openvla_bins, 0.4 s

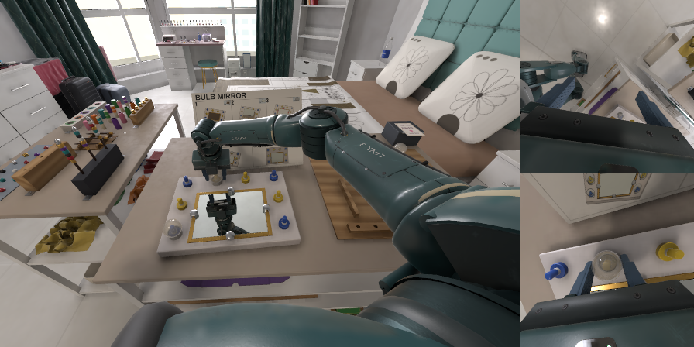R -156 11 692, -6 56 82, 99 -5 11, 48. L -413 162 183, 0 74 67, -50 -58 64, 110. Base. Head -26 42. Camera 1329, 0 -75 -67

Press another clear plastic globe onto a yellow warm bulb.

126 118 121 128 128 127 148 128 128 128 128 128 128 255 128 128 128 128 128
